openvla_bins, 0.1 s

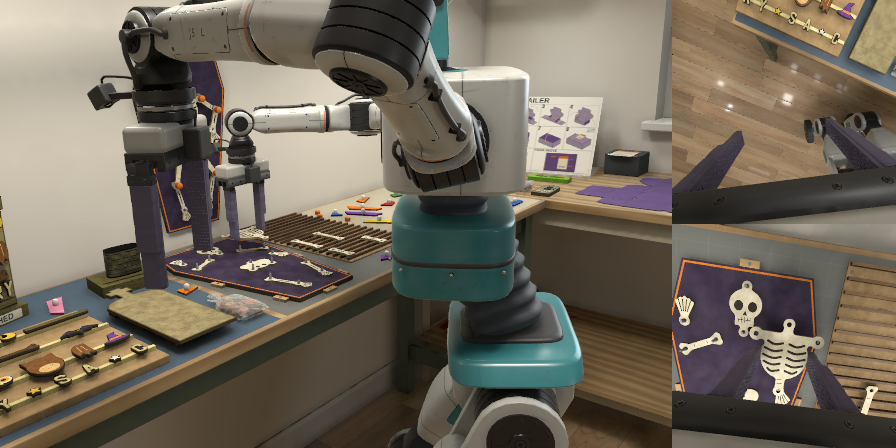R -212 15 1555, 4 96 27, 66 -23 72, 70. L -187 41 782, 4 96 27, 18 -27 95, 128. Base. Camera 478, -4 -96 -27

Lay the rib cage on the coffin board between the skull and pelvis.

123 135 114 128 128 128 128 128 128 128 128 128 128 255 128 128 128
